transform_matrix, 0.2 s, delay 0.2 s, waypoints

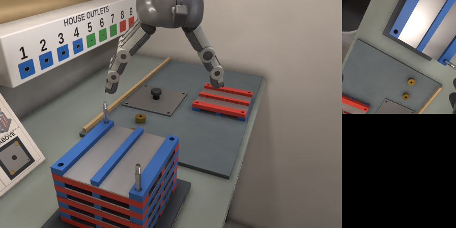R 566 107 231, 2 2 -100, 76 65 3, 152, tips 0 -101 171, 30 99 173, 0 99 173, -30 99 173. Base. Camera 270 530 462, 47 -72 -51, -82 -57 4
matrix: -0.655 0.755 0.021 0.566 0.755 0.655 0.022 0.107 0.003 0.031 -1.000 0.231; gripper: 0.152; thumb: 0.000 -0.101 0.171; index: 0.030 0.099 0.173; middle: 0.000 0.099 0.173; ring: -0.030 0.099 0.173
base: 0.000 0.000 0.000

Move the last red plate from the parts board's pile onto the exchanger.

matrix: -0.842 0.540 0.014 0.569 0.540 0.841 0.026 0.010 0.003 0.029 -1.000 0.222; index: 0.030 0.099 0.174; middle: 0.000 0.100 0.173; ring: -0.030 0.099 0.174
